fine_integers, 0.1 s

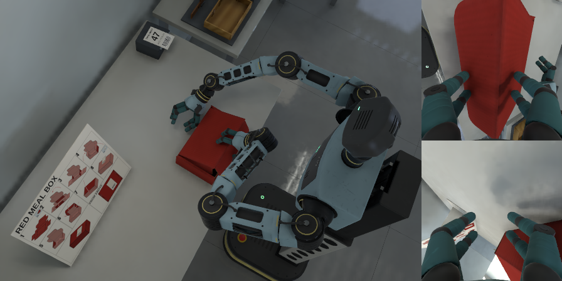R 617 -30 55, 25 71 -66, -82 -21 -53, 52, tips 19 -34 131, 19 34 131, -19 34 131, -19 -34 131. L 396 -14 132, 48 -2 -88, 88 -4 48, 73, tips 19 44 132, 19 -46 131, -19 -46 131, -19 43 132. Base. Camera 327 604 1594, 9 -38 -92, -87 -47 11
61662,-2965,5489,-19500,12219,2347,5173,1854,-3422,13141,1857,3371,13072,-1857,3379,13129,-1857,-3389,13114,39640,-1420,13233,19787,18944,4809,7336,1895,4403,13165,1857,-4552,13137,-1857,-4563,13143,-1857,4328,13161,0,0,0

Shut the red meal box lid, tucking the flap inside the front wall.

61656,-2958,5490,-19491,12249,2328,5181,1854,-3469,13099,1857,3362,13128,-1857,3566,13124,-1857,-3384,13058,41136,-1505,14212,19587,18744,5105,2946,1895,2774,13007,1857,-1909,12836,-1857,-1919,12842,-1857,1841,12855,10,-3,1
